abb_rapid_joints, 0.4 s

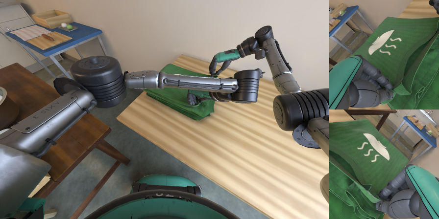R joints 73 23 -23 40 75 -92 -74, 644 -227 899, -2 14 -99, 24 96 13, 0, tips 14 39 126, 21 51 126, 3 50 127, -13 47 121, -28 49 110. L joints 90 -7 -92 87 45 -112 124, 457 -122 903, 11 0 -99, -80 -59 -9, 0, tips 16 -41 126, 22 -55 127, 3 -49 127, -12 -47 121, -28 -49 109. Torso joints 224. Base. Head 3 46. Camera 143 4 1264, 58 4 -81, 5 -100 -1
T_ROB_R: MoveAbsJ [72.6,22.5,-23.1,39.7,75.3,-92.4,-73.5], vmax, fine, tool0;
T_ROB_R: g_MoveTo 0.0;
T_ROB_R: Set_thumb [14.2,39.1,125.6];
T_ROB_R: Set_index [21.0,50.7,125.8];
T_ROB_R: Set_middle [3.3,49.6,127.0];
T_ROB_R: Set_ring [-12.9,47.3,121.4];
T_ROB_R: Set_little [-27.6,49.0,109.5];
T_ROB_L: MoveAbsJ [89.7,-6.6,-91.6,87.2,44.9,-112.4,124.3], vmax, fine, tool0;
T_ROB_L: g_MoveTo 0.0;
T_ROB_L: Set_thumb [16.4,-41.3,125.6];
T_ROB_L: Set_index [22.3,-54.7,126.6];
T_ROB_L: Set_middle [2.9,-49.4,126.6];
T_ROB_L: Set_ring [-12.1,-47.3,121.3];
T_ROB_L: Set_little [-27.8,-48.9,109.4];
Set_torso [223.9];
Set_base [0.0,0.0,0.0];
Set_head [2.9,45.7];

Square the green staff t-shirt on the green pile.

T_ROB_R: MoveAbsJ [73.1,22.6,-23.1,38.8,75.4,-93.0,-74.4], vmax, fine, tool0;
T_ROB_R: Set_thumb [16.7,61.2,117.2];
T_ROB_R: Set_index [19.8,38.7,121.1];
T_ROB_R: Set_middle [4.4,41.8,123.0];
T_ROB_R: Set_ring [-12.9,48.1,122.0];
T_ROB_R: Set_little [-27.5,49.0,109.5];
T_ROB_L: MoveAbsJ [89.7,-6.9,-91.5,87.2,44.9,-112.5,124.3], vmax, fine, tool0;
T_ROB_L: g_MoveTo 0.2;
T_ROB_L: Set_thumb [16.6,-62.8,117.4];
T_ROB_L: Set_index [20.1,-40.8,122.0];
T_ROB_L: Set_middle [4.3,-41.7,122.7];
